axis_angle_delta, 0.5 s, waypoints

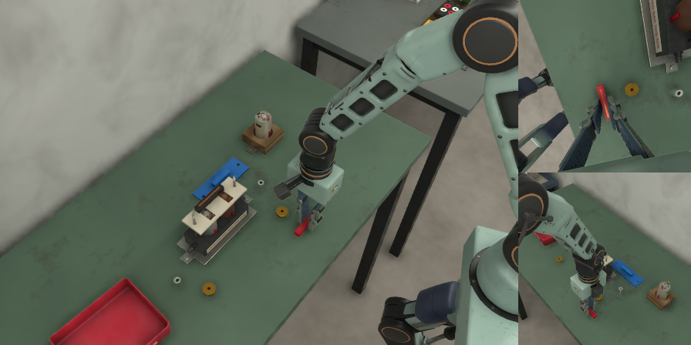R 419 -96 883, 0 0 -100, 93 -36 0, 15. Base. Camera 333 531 1841, 19 -59 -79, -95 -31 1

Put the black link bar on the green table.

position: 0.1 0.1 1.9; rotation: 0.43 0.71 -0.56 0.2; gripper: 2.4
base: 0.0 0.0 0.0
